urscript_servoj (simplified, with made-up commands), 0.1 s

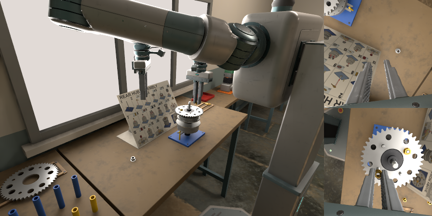R joints 92 10 -102 130 -96 79 -162, 364 22 221, -1 0 -100, 98 21 -1, 13. L joints 119 62 -122 133 96 -77 -69, 440 316 297, 0 0 -100, -70 72 0, 27. Torso joints 869. Base. Camera -228 752 579, 71 -58 -40, -63 -78 1
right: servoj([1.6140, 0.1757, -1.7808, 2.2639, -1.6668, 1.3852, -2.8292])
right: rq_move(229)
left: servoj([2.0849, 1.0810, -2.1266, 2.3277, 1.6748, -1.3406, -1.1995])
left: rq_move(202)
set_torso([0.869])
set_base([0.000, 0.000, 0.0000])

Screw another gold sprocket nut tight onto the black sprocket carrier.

right: servoj([1.5939, 0.1762, -1.8009, 2.2569, -1.6914, 1.3807, -2.8318])
right: rq_move(255)
set_base([0.000, 0.000, 0.0004])
